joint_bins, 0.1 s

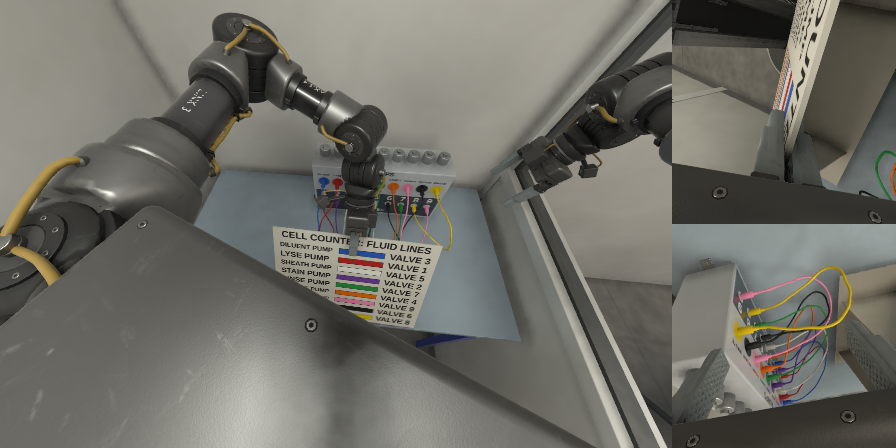R joints 98 7 -127 35 -68 58 13, 667 -169 1157, -16 39 -91, -93 -38 0, 100. L joints 94 22 -112 115 -58 23 114, 347 108 1086, -47 -17 -87, 81 31 -50, 3. Torso joints 927. Base. Head 28 58. Camera 111 32 1607, 46 25 -85, 47 -88 0

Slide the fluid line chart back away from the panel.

128 128 128 128 128 128 128 232 128 123 128 119 127 131 125 1 128 128 128 128 128 128
